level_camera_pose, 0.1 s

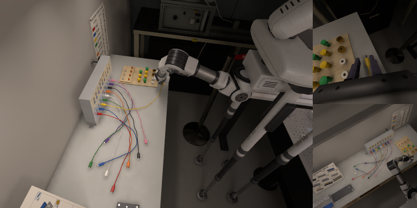R 129 905 1079, 18 71 68, 97 0 -25, 28. Base. Camera 1760, 6 74 67, 100 -9 0
R532726520518571568597500475028 B500500500

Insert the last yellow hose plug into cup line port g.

R533727520517571568597501475028
